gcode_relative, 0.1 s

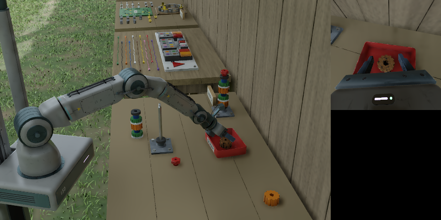R 679 540 61, 55 48 -69, 65 -76 -1, 72. Base. Camera 787 -1048 1006, -21 86 -46, 97 23 -3

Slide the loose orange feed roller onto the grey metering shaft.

G91 G1 X7.4 Y-19.5 Z8.9 A0.0 B-0.1 C-1.5 S71.9
